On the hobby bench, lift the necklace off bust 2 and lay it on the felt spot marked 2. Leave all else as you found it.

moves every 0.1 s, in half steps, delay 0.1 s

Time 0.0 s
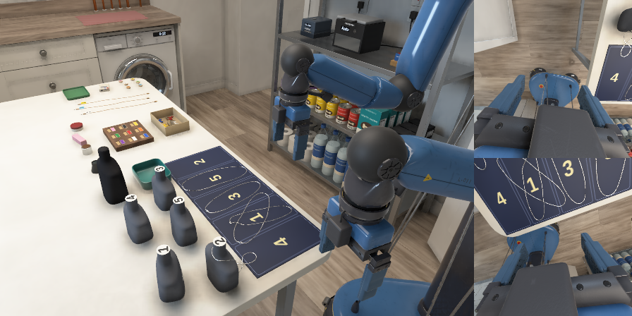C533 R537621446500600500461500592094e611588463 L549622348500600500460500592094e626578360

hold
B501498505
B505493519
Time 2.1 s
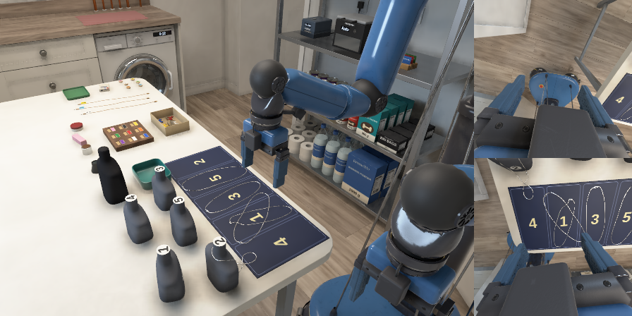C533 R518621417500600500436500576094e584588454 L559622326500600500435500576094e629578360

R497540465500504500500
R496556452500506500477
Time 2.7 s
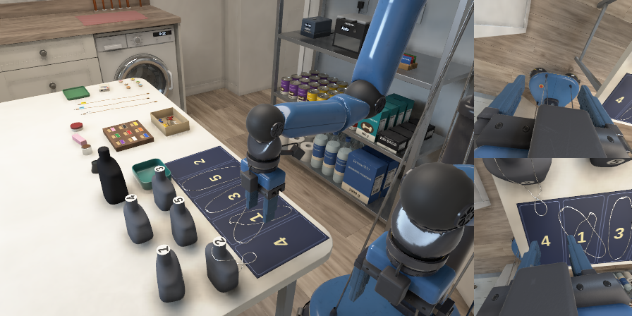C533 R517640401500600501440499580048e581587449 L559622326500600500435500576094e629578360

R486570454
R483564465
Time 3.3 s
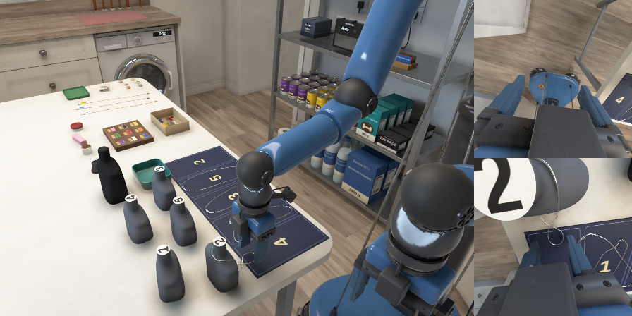C533 R512659391501600500442500582048e572583441 L559622326500600500435500576094e629578360

hold
hold
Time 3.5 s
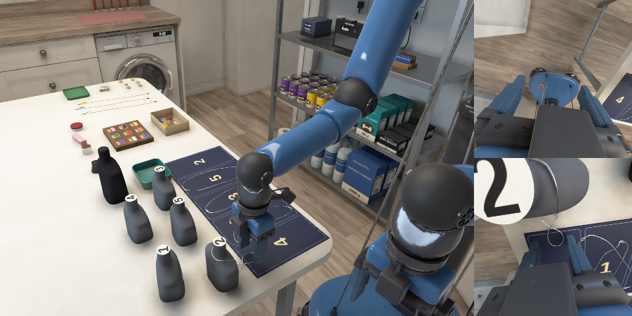C533 R512659391500600500442500582048e572583441 L559622326500600500435500576094e629578360

hold
R500502500
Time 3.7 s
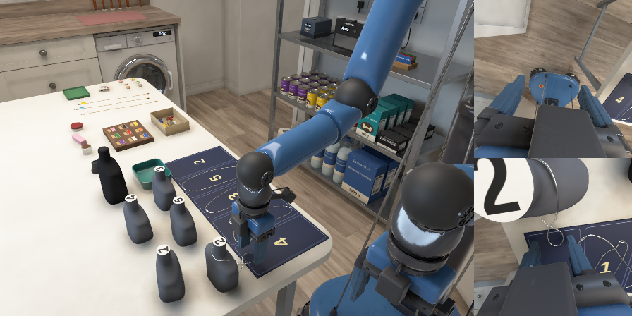C533 R512659391500600500442500582048e572583441 L559622326500600500435500576094e629578360

R499506501
R499508504501502501500
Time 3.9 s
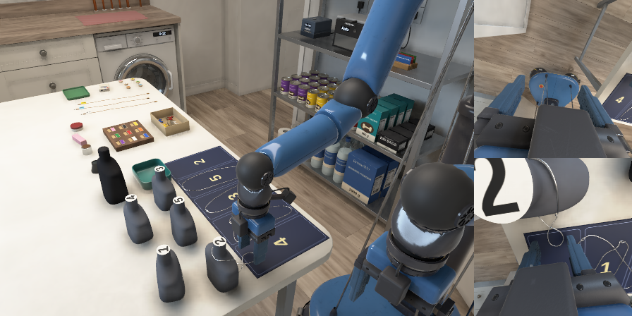C533 R512659391500600500442500582048e572583441 L559622326500600500435500576094e629578360

R497508506
R499510504500502500500
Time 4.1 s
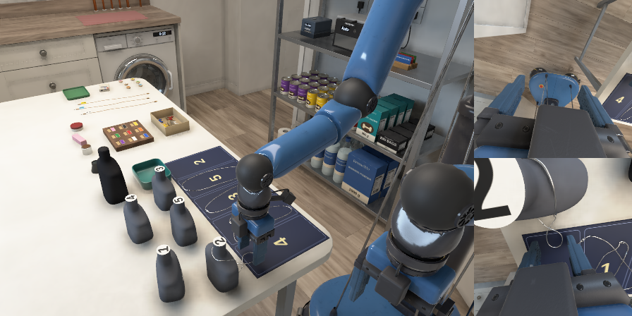C533 R512660392500600500443500582048e572583441 L559622326500600500435500576094e629578360

R500508503
R500508503
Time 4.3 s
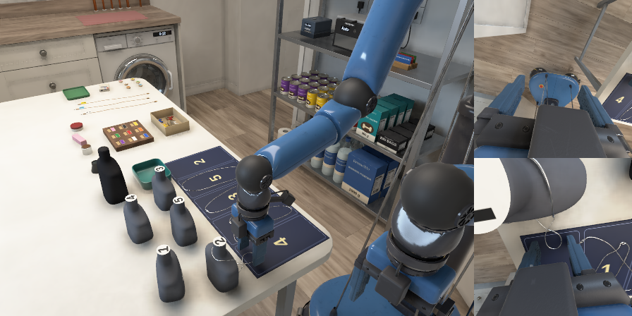C533 R512661392500600500443500582048e572583441 L559622326500600500435500576094e629578360

R500508500
R500506500
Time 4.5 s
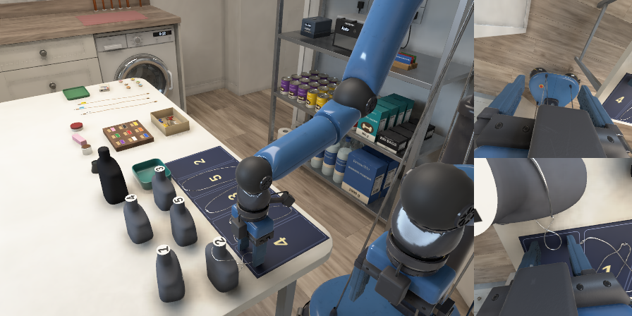C533 R512662392500600500443500582048e572583441 L559622326500600500435500576094e629578360

R500506500
R500508500
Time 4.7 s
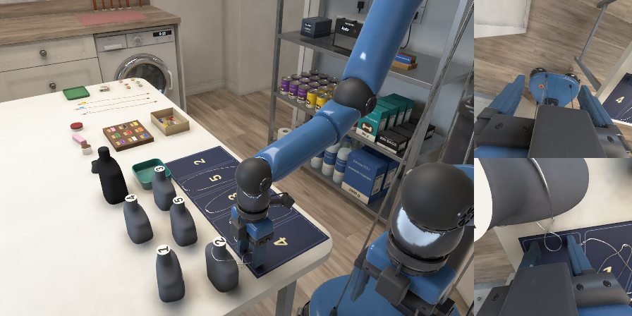C533 R512663392500600500443500582048e572583440 L559622326500600500435500576094e629578360

R500508500
R501508501
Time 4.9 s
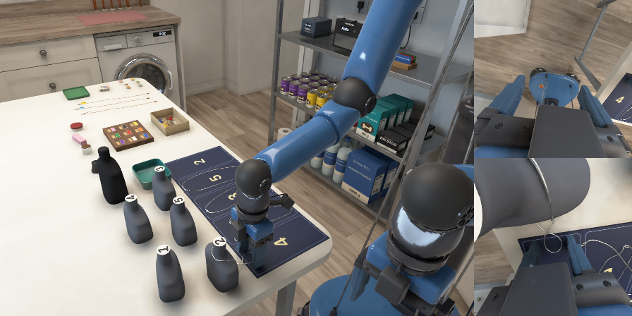C533 R511664392500600500443500582048e571582440 L559621326500600500435500576094e629578360

R500500500
hold
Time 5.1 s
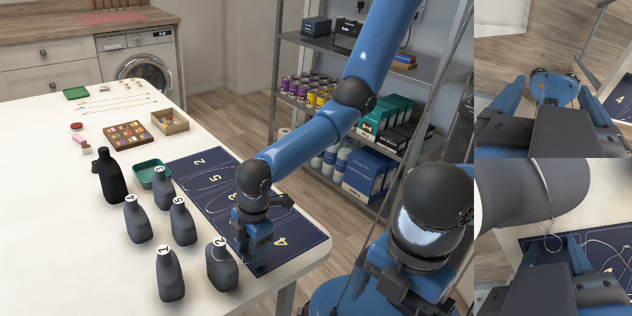C533 R511664392500600500443500582048e571582440 L559621326500600500435500576094e629578360

R500500500
hold
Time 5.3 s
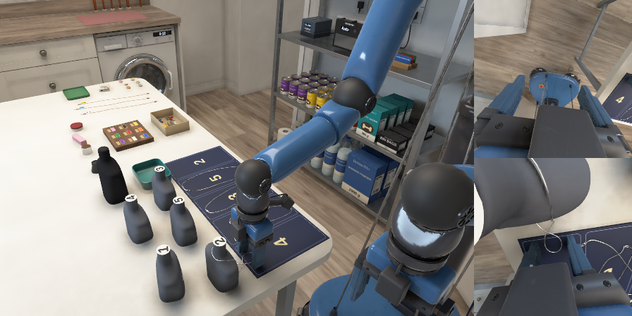C533 R511664392500600500443500582048e571582440 L559622326500600500435500576094e629578360

hold
hold
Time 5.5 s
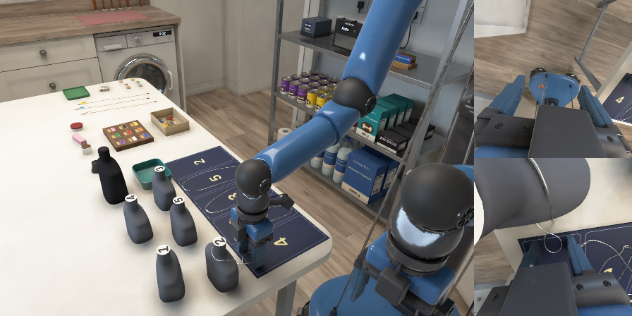C533 R511664392500600500443500582048e571583440 L559622326500600500435500576094e629578360

R501500501500500500460
R500500500500500500460
R500500500500500500460
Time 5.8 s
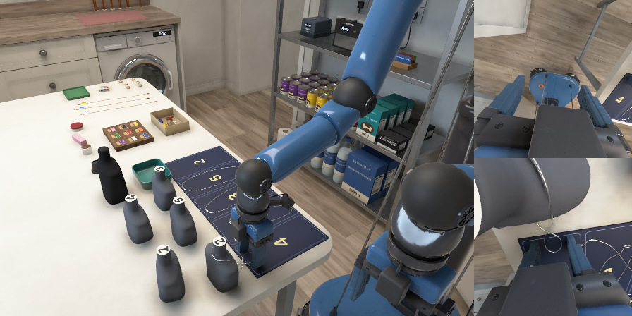C533 R512664392500600500443500582048e571583440 L559621326500600500435500576094e629578360

hold
R501500501501500501464
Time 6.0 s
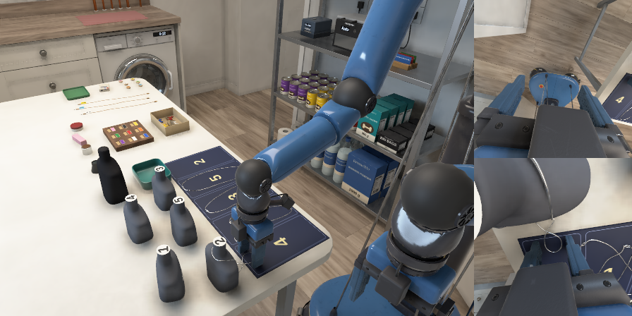C533 R512663392500600500443500582037e571583440 L559622326500600500435500576094e629578360

hold
R500500500
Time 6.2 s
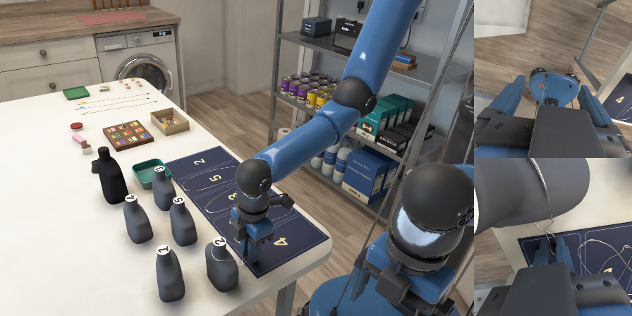C533 R512664392500600500443500582008e572583440 L559622326500600500435500576094e629578360

hold
hold
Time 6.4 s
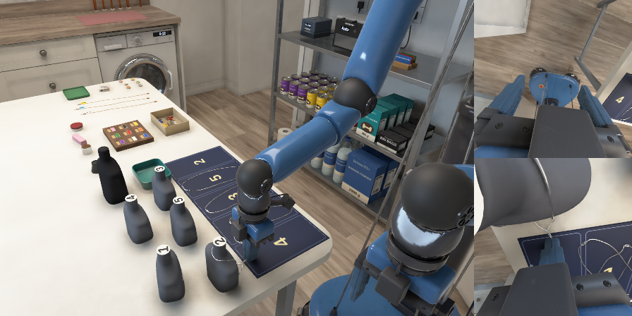C533 R512664392500600500443499582000e572583440 L559622326500600500435500576094e629578360

hold
hold
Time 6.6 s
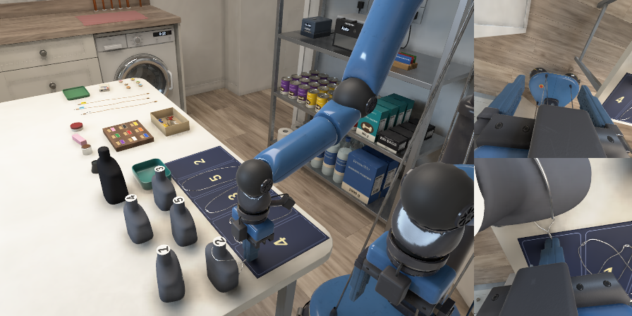C533 R512664392500600500443499582000e572583440 L559622326500600500435500576094e629578360

hold
R500492500499500501500
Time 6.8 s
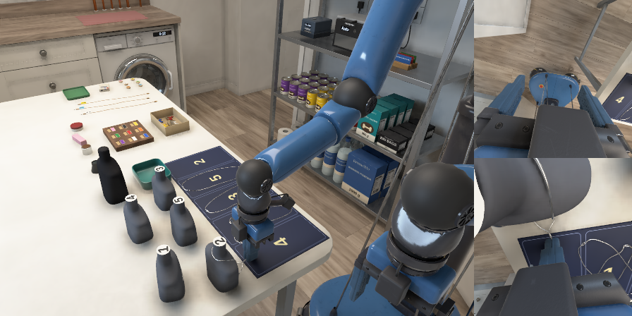C533 R512664392500600500443499582000e572583440 L559622326500600500435500576094e629578360

R500484500
R500472500497500503500
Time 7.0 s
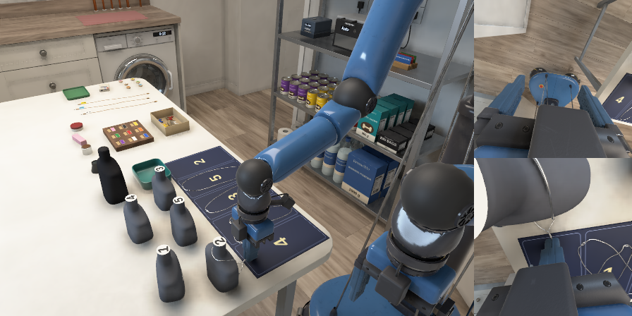C533 R512663392499600500443500582000e572583441 L559622326500600500435500576094e629578360

R499458499495500506500
R497442497495500509500
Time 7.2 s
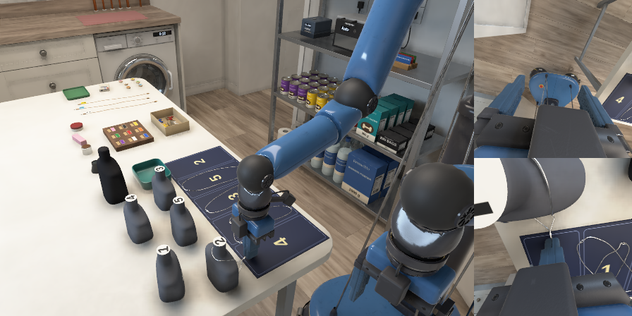C533 R511660392498600499443500582000e573583442 L559622326500600500435500576094e629578360

R496428496493502510500
R493420493492502512500
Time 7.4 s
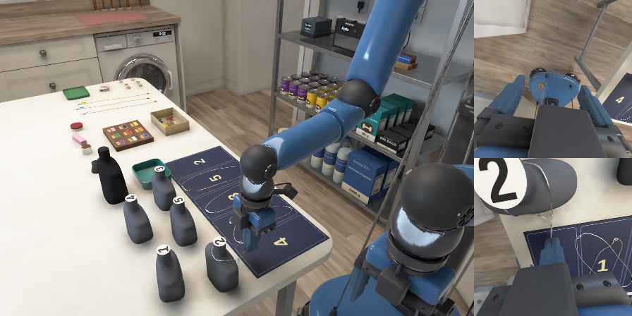C533 R511654392495600497443500582000e576585444 L559622326500600500435500576094e629578360

R490418490491500513500
R485418486491500513500
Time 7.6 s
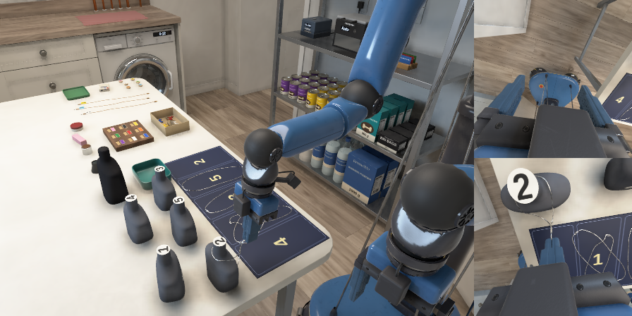C533 R510645391490599494444500583000e578585445 L559622326500600500435500576094e629578360

R481420482491500513500
R477422475489500515500
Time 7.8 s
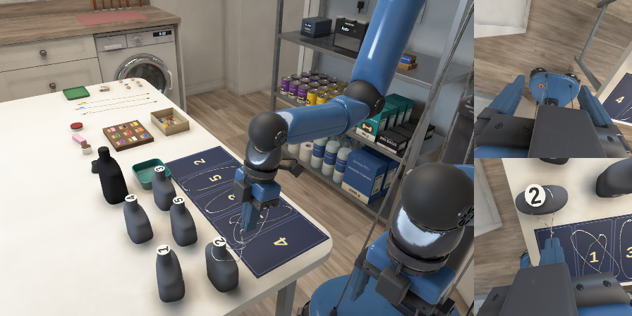C533 R509636390485598490444500583000e579586446 L559622326500600500435500576094e629578360

R474426473489500515500
R474426473491500516500
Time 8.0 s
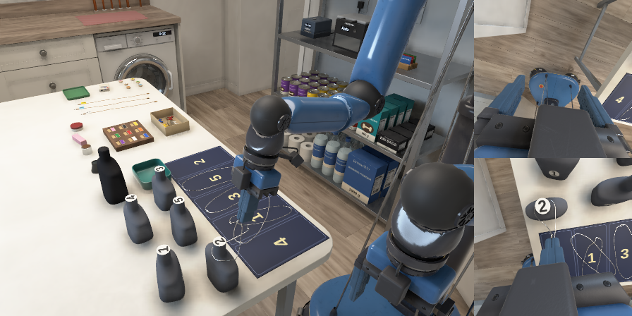C533 R506627387480597486444500583000e579586446 L559622326500600500435500576094e629578360

R475426474491500516500
R479426478489500515500
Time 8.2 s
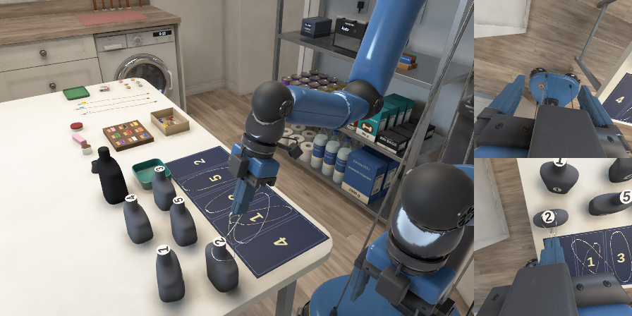C533 R503619384474595483444500583000e577585444 L559622326500600500435500576094e629578360

R484424485491500513500
R490426490492500512500
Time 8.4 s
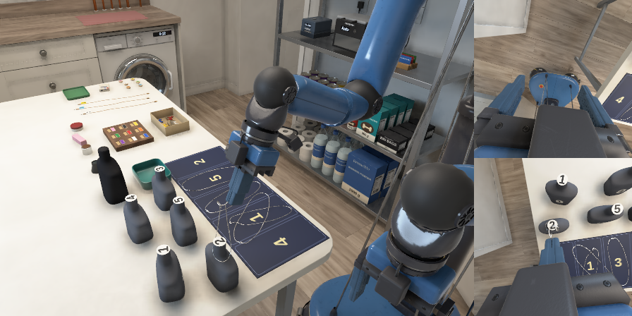C533 R501611382469593479444500583000e576585443 L559622326500600500435500576094e629578360

R494432495492500512500
R497442497493500510500
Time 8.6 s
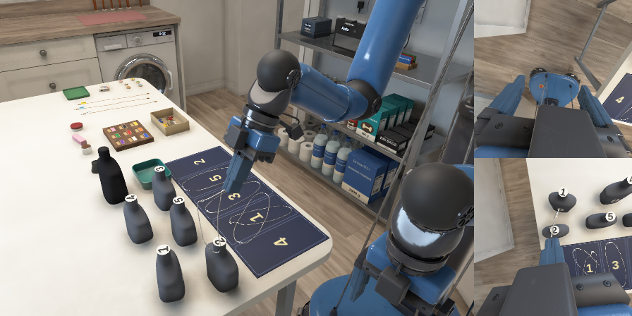C533 R500603381465590476444500583000e575584442 L559622326500600500435500576094e629578360

R500452500495500509500
R501468501
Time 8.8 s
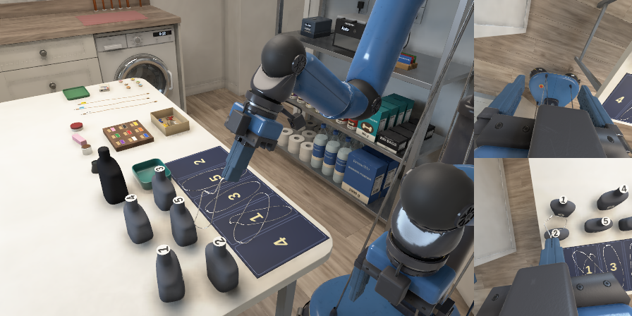C533 R499596380461588473444500583000e575584442 L559622326500600500435500576094e629578360

R501480501499500501500
R500490500499500501500
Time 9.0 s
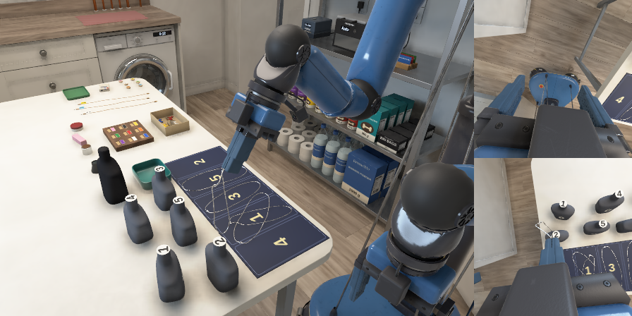C533 R500592380459587472444500583000e575584441 L559622326500600500435500576094e629578360

hold
hold
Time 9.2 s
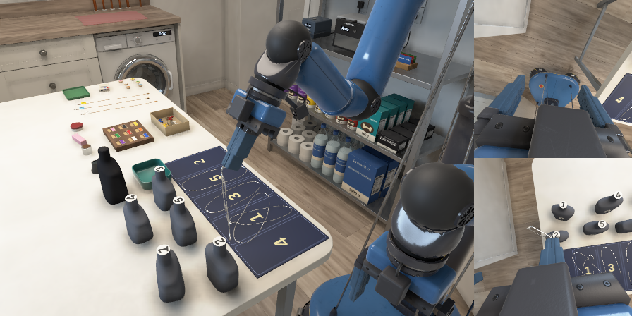C533 R500591380459587472444500583000e574584441 L559622326500600500435500576094e629578360

hold
hold
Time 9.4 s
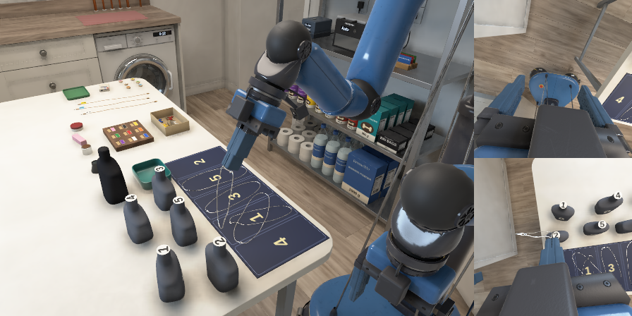C533 R500591380459587472444500583000e574584441 L559622326500600500435500576094e629578360

hold
hold
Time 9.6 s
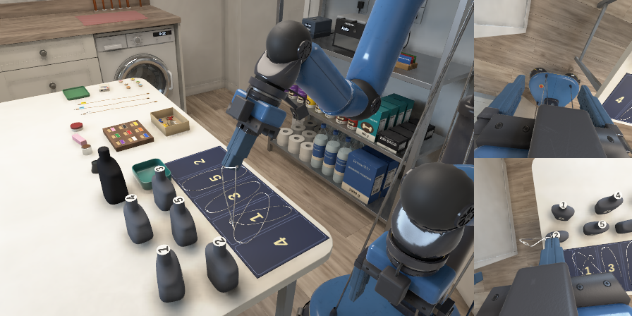C533 R500591380459587472444500583000e574584441 L559622326500600500435500576094e629578360

hold
hold
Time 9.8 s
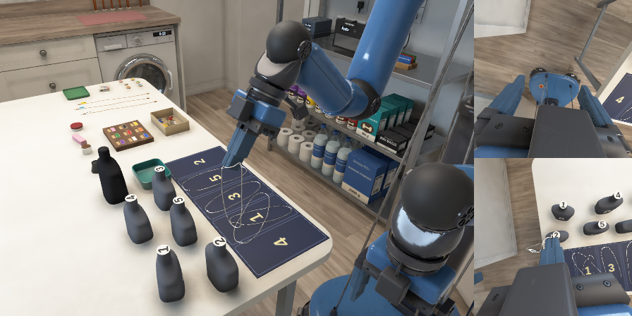C533 R500591380459587472444500583000e574584441 L559622326500600500435500576094e629578360

R500500506
R499502513
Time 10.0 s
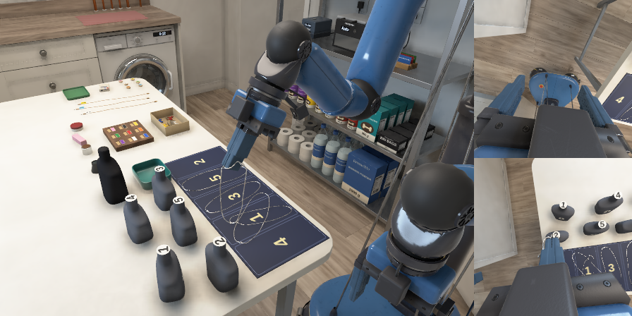C533 R500591380459587472444500583000e574584441 L559622326500600500435500576094e629578360

R495502526
R494504538501500499500
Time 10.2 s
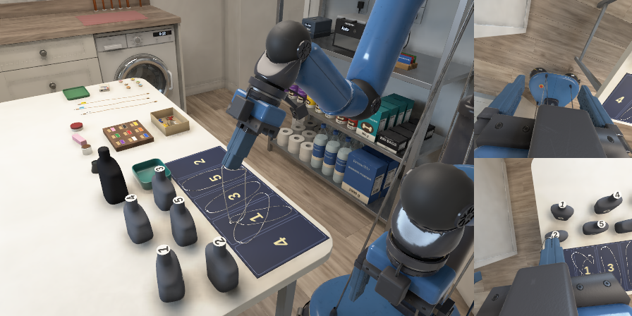C533 R499591382459587472444500583000e575584442 L559622326500600500435500576094e629578360

R492508555
R491510571501500499500
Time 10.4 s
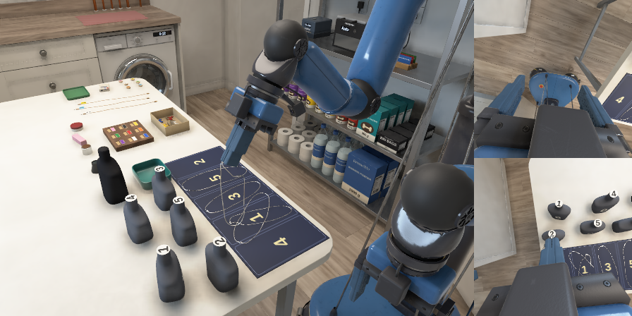C533 R499592386459587472444500583000e575584444 L559622326500600500435500576094e629578360

R490512584503500497500
R488512592503500497500
